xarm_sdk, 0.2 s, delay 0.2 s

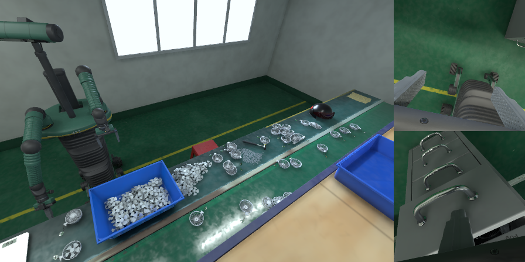R 565 -330 105, 59 0 -81, 20 97 14, 0. L 441 193 505, 0 0 -100, 0 -100 0, 110. Base. Camera 1560 213 1432, -64 43 -64, 53 85 4
right.set_servo_cartesian([564.7, -329.6, 105.3, 169.8, 34.8, 162.3])
right.set_gripper_position(0)
left.set_servo_cartesian([441.3, 193.1, 504.9, -180.0, 0.1, 0.0])
left.set_gripper_position(850)
base.move(0.0, 0.0, 0.0)

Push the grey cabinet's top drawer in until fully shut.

right.set_servo_cartesian([607.4, -330.6, 104.8, 168.4, 38.4, 161.4])
left.set_servo_cartesian([441.5, 193.2, 504.8, -180.0, 0.1, 0.0])
